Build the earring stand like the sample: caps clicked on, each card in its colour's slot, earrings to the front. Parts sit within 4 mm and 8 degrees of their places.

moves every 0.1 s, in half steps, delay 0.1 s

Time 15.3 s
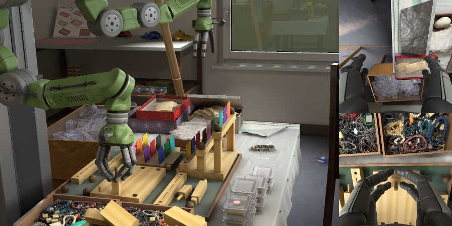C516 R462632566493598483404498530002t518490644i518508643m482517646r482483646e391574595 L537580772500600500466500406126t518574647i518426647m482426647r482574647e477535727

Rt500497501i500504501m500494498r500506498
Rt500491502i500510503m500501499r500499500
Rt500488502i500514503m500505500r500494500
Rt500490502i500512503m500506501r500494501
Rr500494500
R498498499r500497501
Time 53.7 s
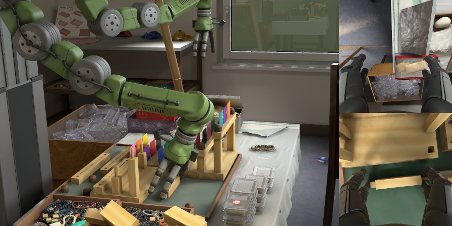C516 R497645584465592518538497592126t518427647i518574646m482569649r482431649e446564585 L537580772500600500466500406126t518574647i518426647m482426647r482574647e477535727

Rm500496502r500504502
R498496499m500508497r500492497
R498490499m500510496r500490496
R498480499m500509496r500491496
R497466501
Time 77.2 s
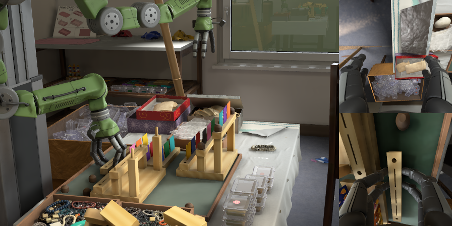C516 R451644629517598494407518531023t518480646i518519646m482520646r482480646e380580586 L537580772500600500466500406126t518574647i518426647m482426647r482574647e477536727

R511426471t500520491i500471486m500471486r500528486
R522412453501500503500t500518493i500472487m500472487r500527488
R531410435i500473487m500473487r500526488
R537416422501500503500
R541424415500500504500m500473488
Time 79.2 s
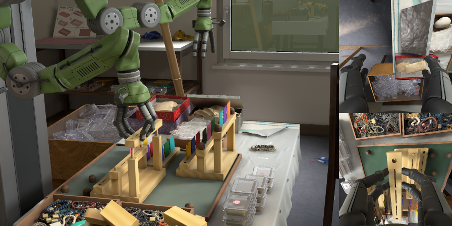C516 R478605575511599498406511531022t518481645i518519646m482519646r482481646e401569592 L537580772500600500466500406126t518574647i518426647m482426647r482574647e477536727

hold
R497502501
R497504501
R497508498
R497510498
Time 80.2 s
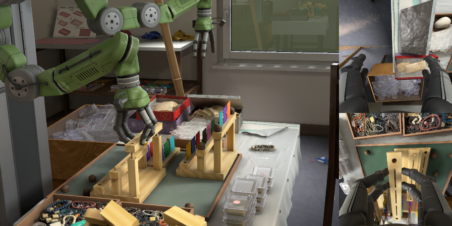C516 R478608575511599498406511531022t518481645i518519646m482519646r482481646e400570593 L537580772500600500466500406126t518574647i518426647m482426647r482574647e477536727

R498522499
R497526498
R497522498
R498512499
R497504501
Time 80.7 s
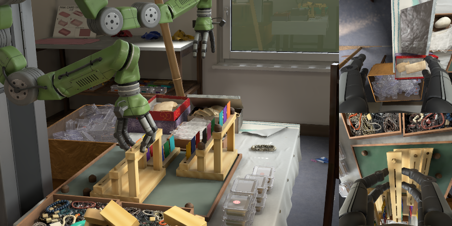C516 R478613575511599498406511532022t518481645i518519646m482519646r482481645e399573593 L537580772500600500466500406126t518574647i518426647m482426647r482574647e477536727

hold
hold
R497502498502500501500t500513495i500479491m500479491r500519492
Rt500504499i500493498m500493498r500507498
Rt500499500i500501500m500501500r500499500
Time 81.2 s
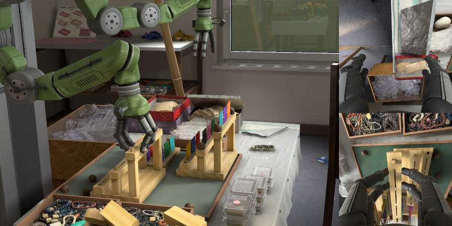C516 R478613575511599499406511532024t518480646i518520646m482520646r482480646e399573593 L537580772500600500466500406126t518574647i518426647m482426647r482574647e477536727

Rt500499500i500501500m500501500r500499500
Rt500498500i500502500m500502500r500499500
Rt500498500i500502500m500502500r500498500
R498500499t500497500i500503500m500503500r500498500
Rt500499500i500502500m500502500r500498500
Rt500499500i500503500m500502500r500498500
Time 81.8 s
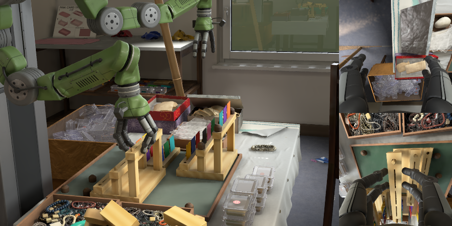C516 R478614575511599499406510532030t518477646i518523646m482523646r482478646e399573593 L537580772500600500466500406126t518574647i518426647m482426647r482574647e477536727

Rt500499500m500502500r500498500
R498498499r500498500
R498492499t500498500
R498482499i500501500
R499462497
R504446493
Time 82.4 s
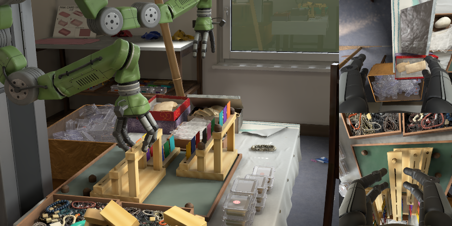C516 R478612575511599499406510532035t518474646i518525646m482526646r482475646e400572593 L537580772500600500466500406126t518574647i518426647m482426647r482574647e477536727

R516450489
R532468482501500503500
R549500474501500506500
R560530467501500506500
R568558462500500504500
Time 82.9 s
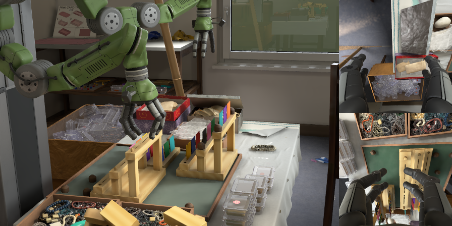C516 R485603571508600499405508532036t518474646i518526646m482526646r482475646e410567590 L536580772500600500466500406126t518574647i518426647m482426647r482574647e477536727

R570576459500500504500
R566584461500500504500
R564590464501500503500
R560594467499500502500
R554592470499500502500
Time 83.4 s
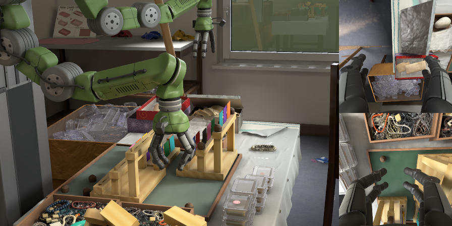C516 R506626560501600500405501531036t518474646i518526646m482526646r482475646e433567582 L537580772500600500466500406126t518574647i518426647m482426647r482574647e477536727

R540578477
R523560486
R509534494499500497500
hold
R497500501
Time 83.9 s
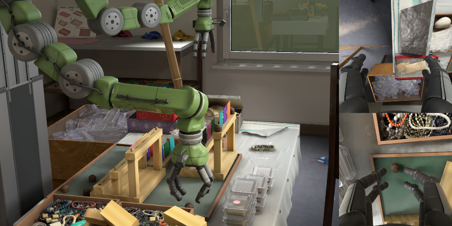C516 R514642556499600500405499531036t518474646i518526646m482526646r482475646e441565579 L537580772500600500466500406126t518574647i518426647m482426647r482574647e477536727

hold
Rt500501500i500498500m500498500r500501500
Ri500497499m500497499r500502500
Rt500505499i500491498m500491498r500508498
Rt500499500i500499500m500499500r500500501
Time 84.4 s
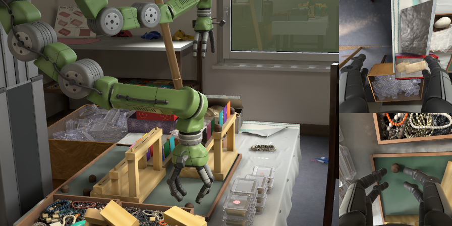C516 R514642556500600500405500531033t518475646i518524646m482524646r482476646e441565579 L537580772500600500466500406126t518574647i518426647m482426647r482574647e477536727

Rt500504499i500494499m500495499r500505499
Rt500499501i500503501m500504501r500497501
R497500501i500503501m500503501
R497510501r500497501
R498518503
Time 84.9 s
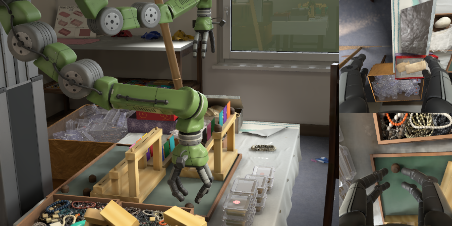C516 R514643556500600500405500531030t518476646i518523646m482523646r482477646e441565579 L537580772500600500466500406126t518574647i518426647m482426647r482574647e477536727

R499520502
R497518501
R496512500
hold
hold
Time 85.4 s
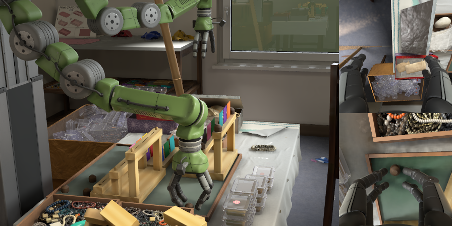C516 R514647557500600500405500531032t518476646i518524646m482523646r482476647e442565579 L537580772500600500466500406126t518574647i518426647m482426647r482574647e477536727

R498498499
Rt500502500i500498500m500498500r500503500
Rt500505500i500495500m500496500r500505500
hold
Rt500505500i500495500m500496500r500505500
Rt500504500i500496500m500496500r500504500
